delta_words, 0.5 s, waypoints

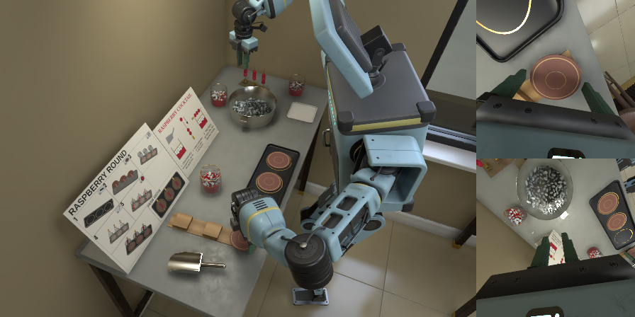R 27 783 1232, 0 100 -1, 66 -1 -75, 24. L 32 1073 627, 0 100 0, 37 0 -93, 110. Base. Camera 1970, 1 74 68, 100 -1 0

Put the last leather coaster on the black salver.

R right 0 L down 6 away 1 tipaway 0 close 7
